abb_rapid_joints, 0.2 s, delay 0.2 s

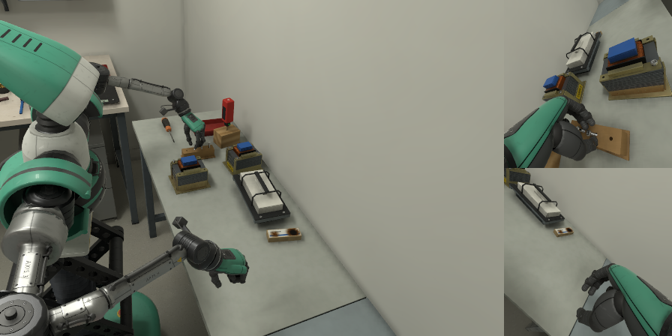R joints 83 97 -84 130 76 -49 20, 411 -317 191, 0 0 -100, 95 30 0, 30, tips 15 25 124, 24 69 126, 6 70 125, -10 40 66, -22 39 59. L joints 63 84 -80 77 131 -51 -74, 447 497 72, 0 0 -100, -71 71 0, 18, tips 15 -31 124, 24 -63 125, 7 -64 125, -10 -40 66, -21 -39 59. Torso joints 291. Base. Camera 244 -912 1005, 26 76 -59, 96 -26 8
T_ROB_R: MoveAbsJ [82.5,97.4,-83.6,129.8,76.1,-49.4,19.9], vmax, fine, tool0;
T_ROB_R: g_MoveTo 29.8;
T_ROB_R: Set_thumb [15.2,24.6,124.4];
T_ROB_R: Set_index [24.0,69.1,125.6];
T_ROB_R: Set_middle [6.3,69.5,125.3];
T_ROB_R: Set_ring [-10.1,40.1,65.8];
T_ROB_R: Set_little [-21.8,39.5,59.0];
T_ROB_L: MoveAbsJ [63.0,84.2,-80.0,76.6,130.5,-51.1,-73.6], vmax, fine, tool0;
T_ROB_L: g_MoveTo 17.8;
T_ROB_L: Set_thumb [14.6,-30.6,124.4];
T_ROB_L: Set_index [23.6,-63.0,125.3];
T_ROB_L: Set_middle [6.6,-63.9,125.1];
T_ROB_L: Set_ring [-9.7,-40.3,65.7];
T_ROB_L: Set_little [-21.1,-39.1,59.5];
Set_torso [291.2];
Set_base [0.0,0.0,0.0];

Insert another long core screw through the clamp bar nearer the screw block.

T_ROB_R: g_MoveTo 29.9;
T_ROB_R: Set_thumb [15.2,25.0,124.7];
T_ROB_R: Set_middle [6.3,68.9,125.2];
T_ROB_R: Set_ring [-10.2,40.2,65.8];
T_ROB_R: Set_little [-21.6,39.5,59.1];
T_ROB_L: MoveAbsJ [63.0,84.2,-80.0,76.6,130.5,-51.0,-73.6], vmax, fine, tool0;
T_ROB_L: g_MoveTo 6.4;
T_ROB_L: Set_thumb [14.6,-36.6,124.5];
T_ROB_L: Set_index [23.7,-56.9,125.4];
T_ROB_L: Set_middle [6.6,-57.8,125.2];
T_ROB_L: Set_little [-20.9,-39.1,59.6];
Set_base [-0.1,-0.1,0.0];
